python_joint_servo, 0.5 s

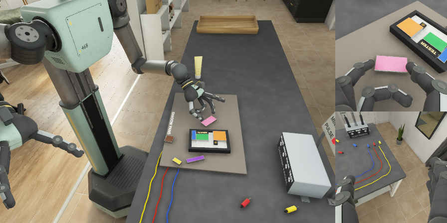R joints 48 125 -49 134 -31 -14 -154, 475 -536 1265, 81 -20 -56, -15 -98 13, 126, tips 0 -75 145, 23 74 147, 0 74 147, -23 74 147. L joints 6 8 -14 108 -27 -56 113, 623 73 974, 72 -33 -61, -42 -91 0, 55, tips 0 36 145, 23 -104 128, 0 -37 147, -23 22 98. Torso joints 846. Base. Camera 839 -632 1634, -39 65 -66, 89 46 -7
right.servo_j([0.838, 2.177, -0.854, 2.332, -0.546, -0.249, -2.685])
right.gripper.move(0.126)
right.move_thumb(0.000, -0.075, 0.145)
right.move_index(0.023, 0.074, 0.147)
right.move_middle(0.000, 0.074, 0.147)
right.move_ring(-0.023, 0.074, 0.147)
left.servo_j([0.110, 0.142, -0.239, 1.882, -0.476, -0.970, 1.975])
left.gripper.move(0.055)
left.move_thumb(0.000, 0.036, 0.145)
left.move_index(0.023, -0.104, 0.128)
left.move_middle(0.000, -0.037, 0.147)
left.move_ring(-0.023, 0.022, 0.098)
torso.move(0.846)
base.move(0.000, 0.000, 0.000)

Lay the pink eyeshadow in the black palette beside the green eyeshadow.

left.servo_j([0.121, 0.144, -0.264, 1.835, -0.428, -0.937, 1.944])
left.gripper.move(0.054)
left.move_thumb(0.000, 0.036, 0.144)
left.move_middle(0.000, -0.036, 0.147)
